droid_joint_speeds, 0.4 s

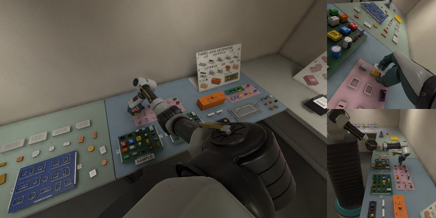R joints 40 14 49 49 -83 -82, 557 -253 46, 2 4 -100, 34 94 4, 23, tips 15 28 125, 24 66 125, 6 66 125, -10 41 66, -21 39 60. Torso joints 445. Base. Head -41 52. Camera 49 -54 737, 47 -41 -79, -66 -75 0

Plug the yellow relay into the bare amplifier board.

[0.06, -0.01, -0.23, 0.00, 0.11, -0.14, 0.86, 0.001, 0.014, 0.001, 0.000, -0.008, 0.002, 0.000, -0.011, 0.002, 0.000, 0.000, 0.000, 0.000, 0.000, 0.000, 0.000, 0.000, 0.000, 0.000, 0.00, 0.00]
